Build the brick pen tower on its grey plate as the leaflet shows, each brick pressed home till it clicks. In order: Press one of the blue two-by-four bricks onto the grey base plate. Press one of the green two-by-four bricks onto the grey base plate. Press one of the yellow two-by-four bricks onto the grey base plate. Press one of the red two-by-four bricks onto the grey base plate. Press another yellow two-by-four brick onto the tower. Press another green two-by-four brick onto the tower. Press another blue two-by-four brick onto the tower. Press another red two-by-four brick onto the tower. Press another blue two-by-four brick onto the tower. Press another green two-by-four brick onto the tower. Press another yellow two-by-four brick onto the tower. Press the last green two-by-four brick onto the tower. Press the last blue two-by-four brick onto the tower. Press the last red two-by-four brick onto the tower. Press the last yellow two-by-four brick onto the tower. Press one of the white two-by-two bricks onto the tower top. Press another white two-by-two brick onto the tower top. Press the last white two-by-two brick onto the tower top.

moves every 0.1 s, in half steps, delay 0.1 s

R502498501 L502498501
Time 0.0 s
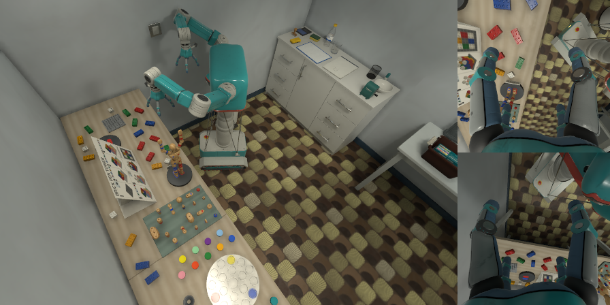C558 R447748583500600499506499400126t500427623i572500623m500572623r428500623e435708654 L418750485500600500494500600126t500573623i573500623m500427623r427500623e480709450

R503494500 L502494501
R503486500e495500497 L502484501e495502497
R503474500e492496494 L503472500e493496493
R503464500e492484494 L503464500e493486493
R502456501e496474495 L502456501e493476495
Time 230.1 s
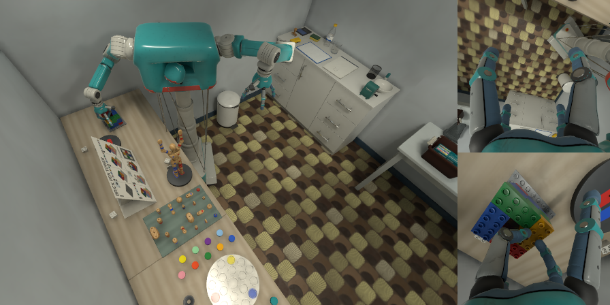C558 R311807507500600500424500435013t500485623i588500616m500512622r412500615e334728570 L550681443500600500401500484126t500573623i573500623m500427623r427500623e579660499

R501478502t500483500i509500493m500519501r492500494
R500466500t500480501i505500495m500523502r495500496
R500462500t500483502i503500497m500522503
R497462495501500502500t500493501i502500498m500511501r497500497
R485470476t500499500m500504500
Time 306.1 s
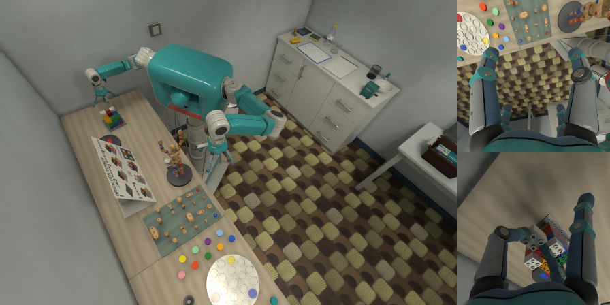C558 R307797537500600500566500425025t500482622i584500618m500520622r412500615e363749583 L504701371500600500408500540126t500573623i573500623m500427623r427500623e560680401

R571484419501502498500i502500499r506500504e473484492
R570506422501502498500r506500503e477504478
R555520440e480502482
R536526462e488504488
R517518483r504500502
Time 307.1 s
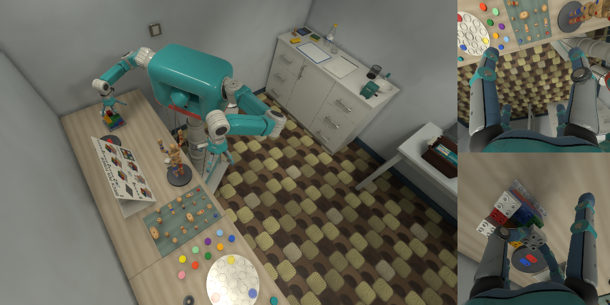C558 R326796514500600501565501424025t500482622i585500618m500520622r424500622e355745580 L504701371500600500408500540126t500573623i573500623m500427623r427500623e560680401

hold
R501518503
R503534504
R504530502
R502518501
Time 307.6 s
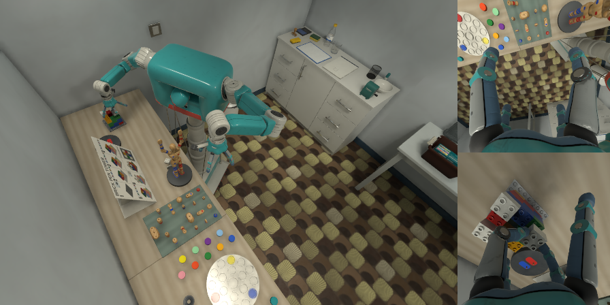C558 R327800515501600501565501424025t500482622i585500618m500520622r424500622e356746580 L504701371500600500408500540126t500573623i573500623m500427623r427500623e560680401

R500512500
R500510500
hold
hold
hold
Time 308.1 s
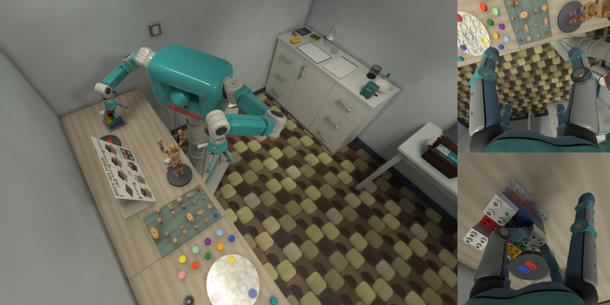C558 R327804515500600501565501424025t500482622i585500618m500520622r424500622e357748580 L504701371500600500408500540126t500573623i573500623m500427623r427500623e560680401

hold
hold
R502510501
R502518501
R502520501
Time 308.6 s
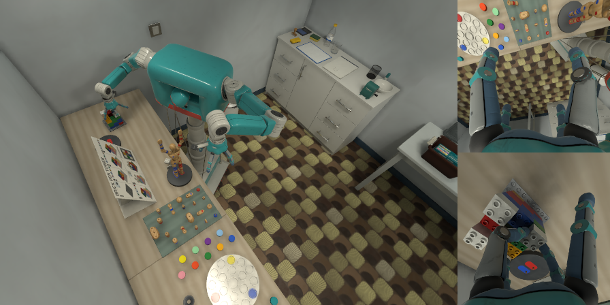C558 R327804515500600501565501424025t500482622i585500618m500520622r424500622e357748580 L504701371500600500408500540126t500573623i573500623m500427623r427500623e560680401

R502522501
hold
hold
R499512502t500518490m500474486
R499506502t500507497m500490496
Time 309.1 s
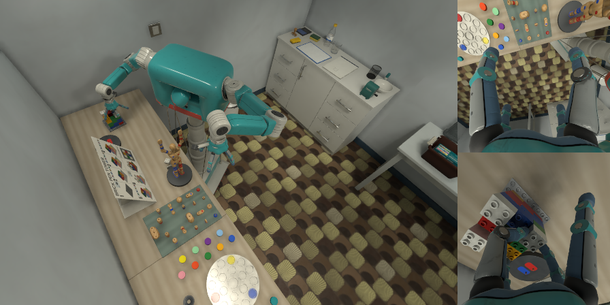C558 R327805515499600501565501424025t500481622i585500618m500519621r424500622e357748580 L504701371500600500408500540126t500573623i573500623m500427623r427500623e560680401

R499500502t500499500m500500501
R499492502t500498500m500502500
R501482503t500497500m500502500
R502472501501500503500t500497500m500503500
R502466501t500490501i506500496m500510501r490500495
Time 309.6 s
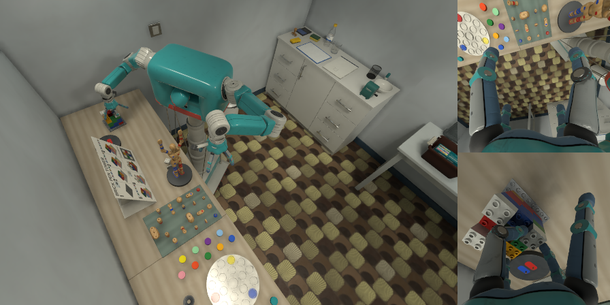C558 R327803515500600501565501424031t500478622i585500618m500522622r424500622e357747580 L504701371500600500408500540126t500573623i573500623m500427623r427500623e560680401

R504462497t500490501i508500494r487500493
R522458473498494499500i506500495e485502484
R543458445499488497500t500496500r493500495e463496470
R564478426501482498500t500498500i503500497r495500496e450496452
R572502417501480498500m500502500
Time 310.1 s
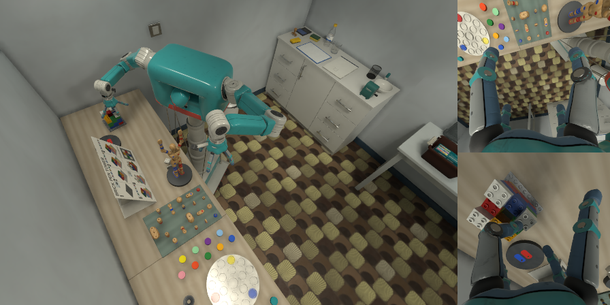C558 R332794509500600501568501427050t500468623i589500614m500532623r412500615e352745578 L504701371500600500408500540126t500573623i573500623m500427623r427500623e560680401

R579516416499478497500i505500496r496500497e460522426
R582520419497478496500e467526420
R583520422498478499500
R585520423498478499500r497500497e483536408
R582518430499478497500i503500497r497500497e491532412
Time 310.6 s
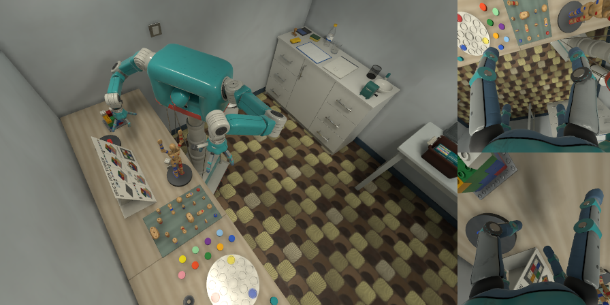C558 R353798486501600501582500442053t500467623i591500613m500533623r408500613e342752557 L504701371500600500408500540126t500573623i573500623m500427623r427500623e560680401

R578516437499480497500i503500497r497500497e496528414
R584514440497482496500r498500498e504528411
R586514439498482499500e515530407
R592514437498482499500e519526398
R594512436498482499500e525522395
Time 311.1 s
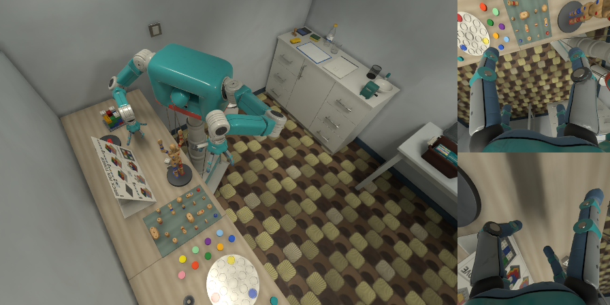C558 R376803468502600500591499459053t500467623i591500613m500533623r409500613e342760531 L504701371500600500408500540126t500573623i573500623m500427623r427500623e560679401

R596510437498484499500r496500497e530512390
R598508438498486499500
R598508438500488500500
R599512440500490500500r497500497
R597520444499492502500r497500497
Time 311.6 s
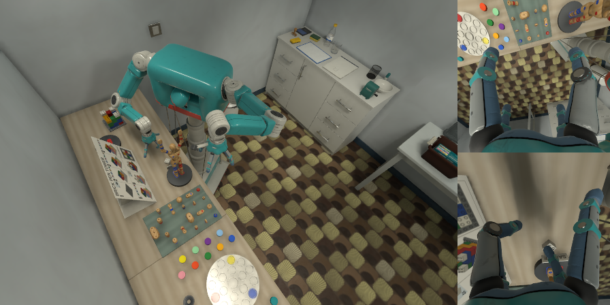C558 R402806450502600500596499472053t500467623i591500613m500533623r407500611e353765503 L504701371500600500408500540126t500573623i573500623m500427623r427500623e560680401

R590528450499492502500r497500497
R565526464499494502500r498500498
R538518480
R517510492
Rr498500498
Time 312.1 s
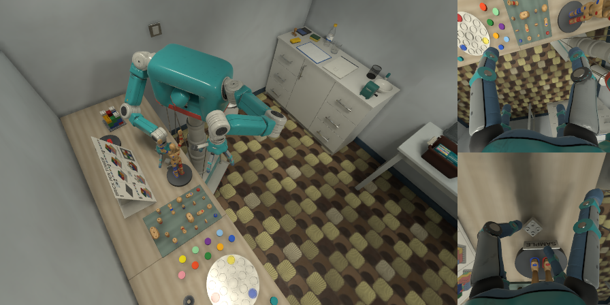C558 R422813438500600500598500478053t500467623i591500613m500533623r408500612e370767487 L504701370500600500408500540126t500573623i573500623m500427623r427500623e560680401

R499500502r496500496
hold
hold
hold
R500522500t500504500i506500495m500496500
